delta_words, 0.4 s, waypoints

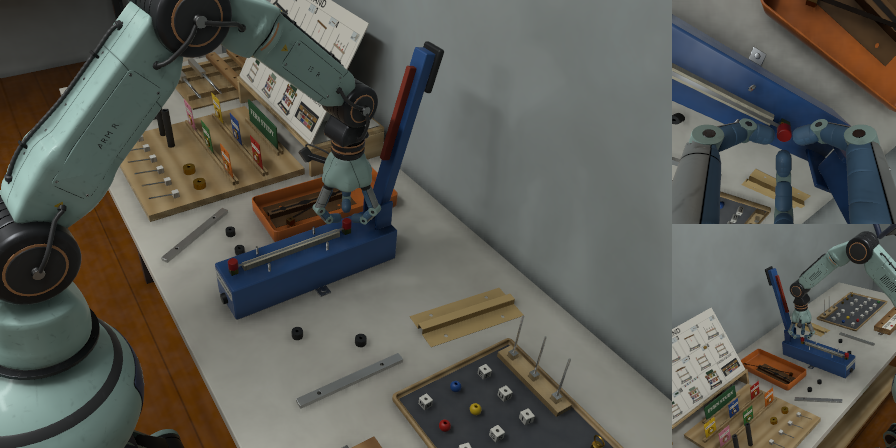R 21 753 970, -1 100 1, 87 0 49, 24, tips 0 -20 132, 17 10 131, -18 10 132. Base. Camera 863, 0 62 78, 100 0 0

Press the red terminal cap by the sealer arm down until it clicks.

R up 2 tipaway 0 close 5t500505501i498498501m504498501 B500500500
